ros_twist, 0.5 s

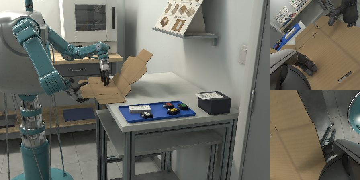R 325 -72 918, 83 55 0, 0 0 -100, 79, tips 15 0 125, 21 93 125, 4 93 126. L 444 39 937, 1 -1 -100, -10 99 -1, 73, tips 16 -1 124, 21 -90 126, 5 -89 125. Base. Camera 226 -1705 1442, 22 93 -30, 97 -23 1

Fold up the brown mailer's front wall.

right_twist: {linear: {x: -0.018, y: -0.007, z: -0.001}, angular: {x: 0.00, y: 0.00, z: 0.00}}
right_gripper: {position: 0.079}
right_thumb: {thumb_x: 0.000, thumb_y: 0.000, thumb_z: 0.000}
right_index: {index_x: 0.000, index_y: 0.000, index_z: 0.000}
right_middle: {middle_x: 0.000, middle_y: 0.000, middle_z: 0.000}
left_twist: {linear: {x: 0.000, y: 0.000, z: 0.000}, angular: {x: 0.00, y: 0.00, z: 0.00}}
left_gripper: {position: 0.058}
left_thumb: {thumb_x: 0.000, thumb_y: -0.003, thumb_z: -0.001}
left_index: {index_x: 0.000, index_y: 0.004, index_z: -0.002}
left_middle: {middle_x: 0.000, middle_y: 0.002, middle_z: 0.002}
cmd_vel: {linear: {x: 0.000, y: 0.000}, angular: {z: 0.000}}
